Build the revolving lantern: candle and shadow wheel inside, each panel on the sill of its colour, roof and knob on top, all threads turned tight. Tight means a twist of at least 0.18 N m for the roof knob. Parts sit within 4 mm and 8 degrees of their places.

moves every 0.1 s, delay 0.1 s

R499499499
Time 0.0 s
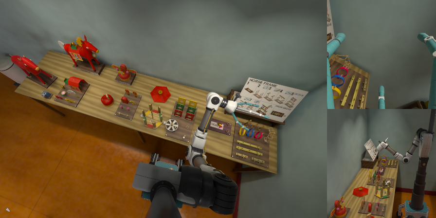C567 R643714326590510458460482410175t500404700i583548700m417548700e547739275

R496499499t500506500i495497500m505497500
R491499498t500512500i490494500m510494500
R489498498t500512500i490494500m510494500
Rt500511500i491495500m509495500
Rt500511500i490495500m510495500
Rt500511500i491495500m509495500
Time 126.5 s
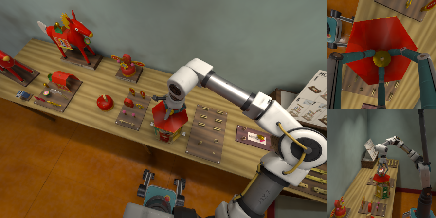C567 R507676317490599506544499590034t500478699i520512699m479512699e588600263

R497519491
hold
R498506498
hold
hold
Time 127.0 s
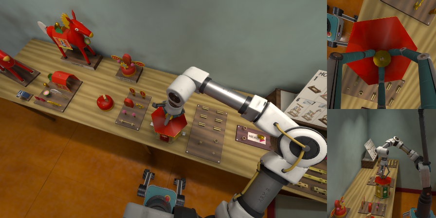C567 R506681315490599505542500591034t500478699i520512699m479512699e589602264

hold
hold
R499499499501501501500
R499500499502502501500
R499502499502503501500
R499503499
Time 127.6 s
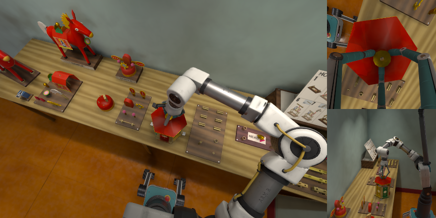C567 R506682315489599506543499590034t500478699i520512699m479512699e590602264

R499505500t500519494i473485489
R499506500
R499507499
R499509499
R499514499
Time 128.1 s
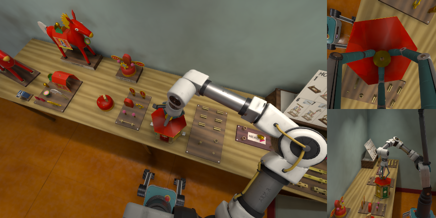C567 R506685316489599507544499590034t500478699i520512699m479512699e590603264

R499518499
R499520499e502508504
R499518499e503507503
R498515499e502506503
R498512499e502506503
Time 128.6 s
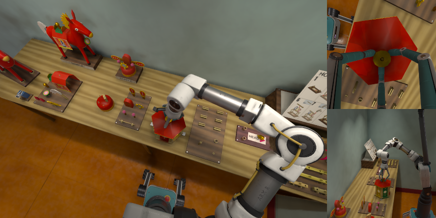C567 R506691315489599507544499590034t500478699i520512699m479512699e590606265

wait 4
Rt500510498i486492496m514492496
Rt500499500i500500501m500500501
Ri501500500m499500500
Rt500499500i501501500m499500500
Rt500498500i501501499m499501499
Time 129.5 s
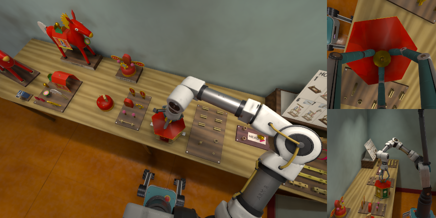C567 R506693315489599507544499590038t500475699i522513700m477513700e590606266

Rt500498500i502501500m498501500
Rt500493500i505503500m494503500
Rm495503500
R499499499i504502500m497502500
hold
R499495499
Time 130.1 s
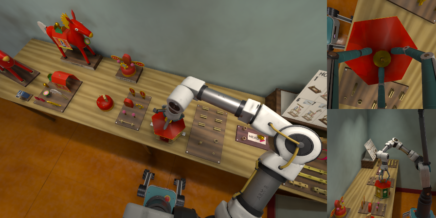C567 R506694315489599507544499590051t500468699i528516700m472516700e590606266

R499489499
R501478499500501500500
R504469499500503500500
R511465498500507501500i499499500m501500500
R519469497500511501500t500505499i492495498m508496498e514489481
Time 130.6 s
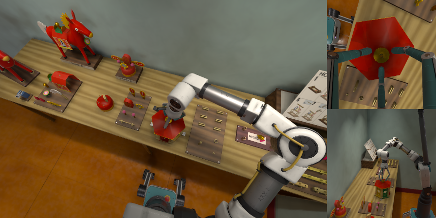C567 R508686315489599507547499588051t500468699i528516700m472516700e591604263

R529478496499516500500t500501501i498499500m502499500
R537488495498520500500t500503500i496497499m504497499
R542497495498523500500t500510498i487493497m513492497
R545503495498525500500t500502500i497498500m503498500
R546507495498526500500t500498501i504503501m496503501e528505475
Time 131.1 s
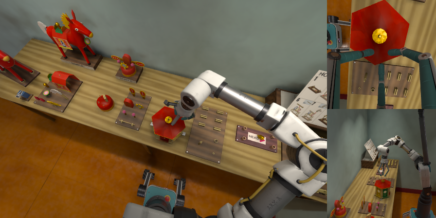C567 R520681314489599508566501576028t500477698i517510697m483509697e598602256

R546508495498526500500e527503473
R546509494498526500500i505503501m495503501
R546509494498526500500
R545510494499526500500
R546510495499526500500
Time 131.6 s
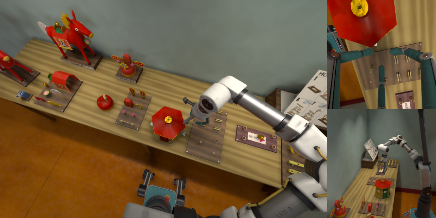C567 R540685312492599509589503545044t500472699i524514699m476514699e610604244

R546510495498526500500
R546509495498526500500e525520478
R546509495498526500500
R546509495498525500500
R546509495498525500500e524525478
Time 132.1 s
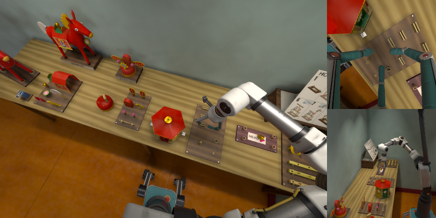C567 R559689310494599509599505511044t500472699i525514699m475514699e619610234

R546509494498526500500e522525479
R546510495498526500500e519523480
R546510495499526500500e515518480
R546509495499526500500e515519479
R546509495499526500500e515523481
